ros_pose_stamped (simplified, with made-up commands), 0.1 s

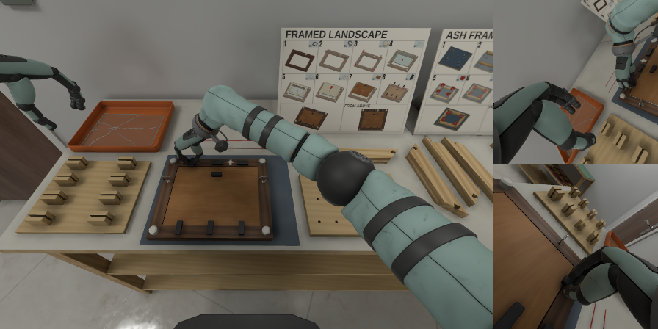R 535 153 882, -1 0 -100, -2 100 0, 8, tips 12 30 104, 17 50 105, 4 50 105. L 461 320 1102, 0 0 -100, -95 30 0, 44, tips 12 -11 104, 18 -68 105, 3 -68 105. Base. Head 0 41. Camera 161 1 1330, 63 0 -77, 0 -100 0
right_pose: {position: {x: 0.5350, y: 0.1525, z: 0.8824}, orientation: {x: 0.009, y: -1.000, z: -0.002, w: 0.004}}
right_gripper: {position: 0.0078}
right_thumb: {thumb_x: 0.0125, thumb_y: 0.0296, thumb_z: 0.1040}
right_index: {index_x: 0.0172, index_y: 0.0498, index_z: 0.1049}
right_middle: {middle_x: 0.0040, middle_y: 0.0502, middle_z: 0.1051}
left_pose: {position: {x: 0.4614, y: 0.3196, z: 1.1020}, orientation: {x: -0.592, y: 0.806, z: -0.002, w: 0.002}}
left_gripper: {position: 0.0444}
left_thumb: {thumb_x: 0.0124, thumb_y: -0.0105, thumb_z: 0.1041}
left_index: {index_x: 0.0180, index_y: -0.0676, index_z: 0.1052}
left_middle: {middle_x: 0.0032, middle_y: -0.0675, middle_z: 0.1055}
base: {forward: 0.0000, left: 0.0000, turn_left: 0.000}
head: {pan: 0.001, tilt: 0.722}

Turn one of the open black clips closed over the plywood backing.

right_pose: {position: {x: 0.5348, y: 0.1533, z: 0.8824}, orientation: {x: 0.009, y: -1.000, z: -0.002, w: 0.004}}
right_gripper: {position: 0.0000}
right_thumb: {thumb_x: 0.0137, thumb_y: 0.0470, thumb_z: 0.0971}
right_index: {index_x: 0.0167, index_y: 0.0389, index_z: 0.1009}
right_middle: {middle_x: 0.0034, middle_y: 0.0452, middle_z: 0.1030}
left_pose: {position: {x: 0.4613, y: 0.3206, z: 1.1017}, orientation: {x: -0.591, y: 0.807, z: -0.002, w: 0.002}}
left_gripper: {position: 0.0441}
left_index: {index_x: 0.0179, index_y: -0.0673, index_z: 0.1049}
left_middle: {middle_x: 0.0032, middle_y: -0.0674, middle_z: 0.1051}
base: {forward: 0.0000, left: -0.0001, turn_left: 0.000}
